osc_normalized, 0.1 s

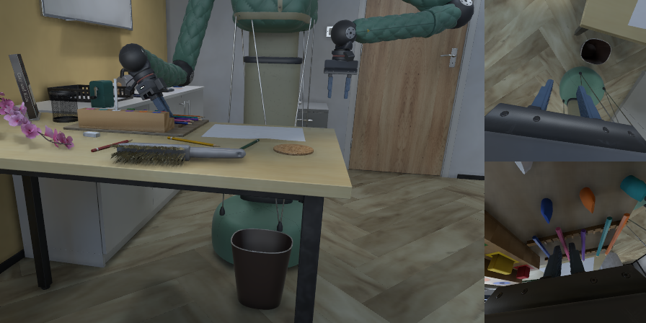R 620 -260 775, 0 52 -85, -100 0 0, 15. L 383 292 842, 0 0 -100, 0 -100 0, 46. Base. Camera 1739 190 958, -95 -17 -27, -18 98 2

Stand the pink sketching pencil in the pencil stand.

[-0.001, -0.002, -0.007, 0.000, 0.000, 0.000, 0.72, 0.000, 0.000, 0.000, 0.000, 0.000, 0.000, 0.17, 0.000, 0.000, 0.000]
